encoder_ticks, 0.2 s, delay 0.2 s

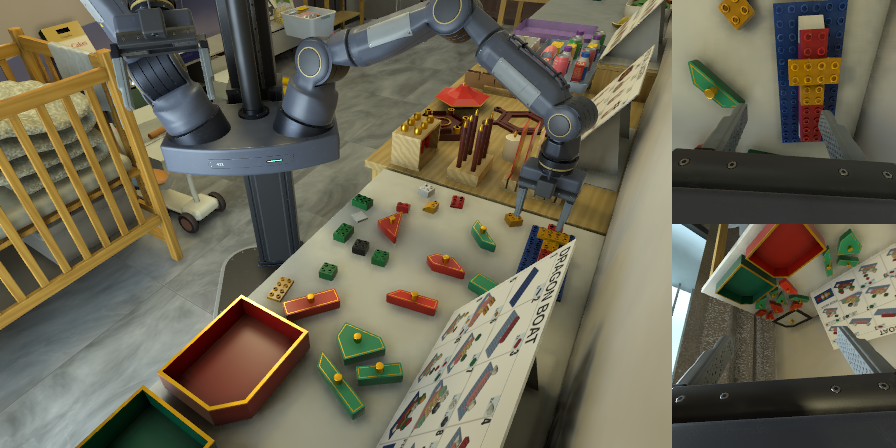R joints -13 13 27 100 -48 51 45, 494 -52 437, 63 12 -77, -19 98 0, 110. L joints 51 51 16 52 -29 66 -76, 465 627 111, 0 0 -100, 67 74 0, 76. Torso joints 543. Base. Camera 1154 158 692, -78 4 -63, 8 100 -3
1901,2194,2351,3184,1497,2633,2561,110,2632,2630,2225,2642,1714,2795,1184,76,543,0,0,2048

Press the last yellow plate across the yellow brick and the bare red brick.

1900,2194,2351,3183,1497,2633,2562,110,2557,2546,2227,2900,1664,2678,1203,71,543,0,0,2048
